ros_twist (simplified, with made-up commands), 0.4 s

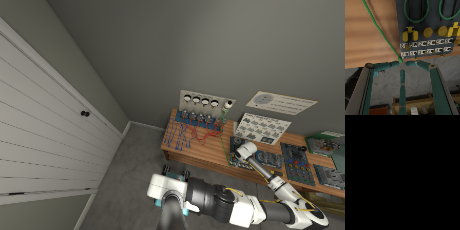R 330 -474 82, -16 -7 -99, -57 -81 15, 23, tips 0 -18 200, 15 9 199, -15 9 199. Base. Camera 38 5 1184, 49 13 -86, 25 -97 -1

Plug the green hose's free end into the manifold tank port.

twist: {linear: {x: 0.080, y: 0.056, z: -0.049}, angular: {x: 0.07, y: -0.14, z: 0.15}}
gripper: {position: 0.023}
thumb: {thumb_x: 0.000, thumb_y: 0.000, thumb_z: 0.000}
index: {index_x: 0.000, index_y: 0.000, index_z: 0.000}
middle: {middle_x: 0.000, middle_y: 0.000, middle_z: 0.000}
cmd_vel: {linear: {x: 0.000, y: 0.000}, angular: {z: 0.000}}
